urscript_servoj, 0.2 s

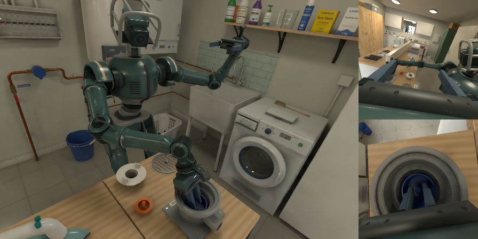R joints 72 21 -63 56 -124 74 22, 688 -179 51, 41 6 -91, 14 -99 -1, 23. L joints 70 53 -9 92 -42 85 -26, 389 249 499, 6 -100 -7, -100 -6 -1, 110. Torso joints 419. Base. Camera 906 -549 595, -59 65 -48, 69 72 11
servoj([1.2639, 0.3656, -1.0965, 0.9753, -2.1626, 1.2987, 0.3870]) # right
rq_move(203) # right
servoj([1.2274, 0.9261, -0.1570, 1.5995, -0.7279, 1.4882, -0.4478]) # left
rq_move(0) # left
set_torso([0.419])
set_base([0.000, 0.000, 0.0000])

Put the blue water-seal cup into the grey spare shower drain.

rq_move(195) # right
set_base([0.000, 0.000, 0.0001])
